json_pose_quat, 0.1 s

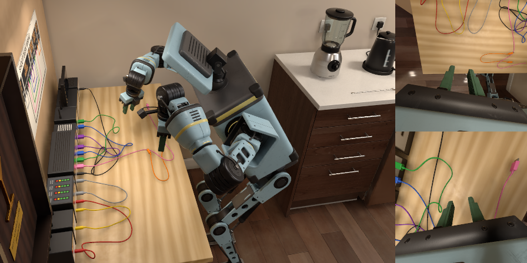R 491 -283 104, 20 -27 -94, -83 -55 -1, 34. L 410 287 321, 14 -3 -99, -22 -98 0, 31. Base. Camera 566 1364 1184, -20 -78 -59, -97 22 5
{"right": {"position": [0.491, -0.283, 0.104], "rotation": [0.075, 0.868, -0.466, 0.153], "gripper": 0.034}, "left": {"position": [0.410, 0.287, 0.321], "rotation": [0.010, 0.991, -0.110, 0.069], "gripper": 0.031}, "base": [0.000, 0.000, 0.000]}

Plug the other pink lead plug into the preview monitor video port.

{"right": {"position": [0.449, -0.338, 0.103], "rotation": [0.084, 0.825, -0.544, 0.130]}, "left": {"position": [0.410, 0.287, 0.320], "rotation": [0.009, 0.991, -0.110, 0.069]}}
